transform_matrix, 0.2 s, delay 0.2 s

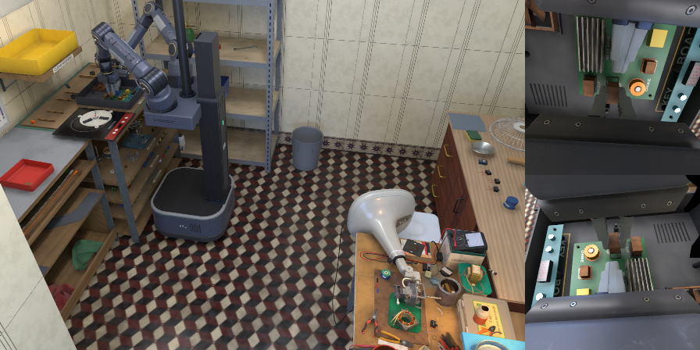R 463 -127 60, 0 73 -69, 100 1 1, 0. L 468 -77 64, 0 0 -100, -100 -1 0, 17. Base. Camera -837 2081 1316, 14 -77 -62, -98 -19 1
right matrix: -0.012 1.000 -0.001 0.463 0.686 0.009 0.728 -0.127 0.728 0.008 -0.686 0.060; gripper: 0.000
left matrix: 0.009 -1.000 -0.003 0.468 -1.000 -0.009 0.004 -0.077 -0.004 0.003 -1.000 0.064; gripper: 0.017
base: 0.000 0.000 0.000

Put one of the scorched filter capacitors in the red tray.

right matrix: -0.005 1.000 -0.004 0.461 0.706 0.006 0.708 -0.128 0.709 0.001 -0.706 0.047
left matrix: 0.082 -0.994 -0.075 0.478 -0.991 -0.074 -0.110 -0.008 0.104 0.083 -0.991 0.101; gripper: 0.000
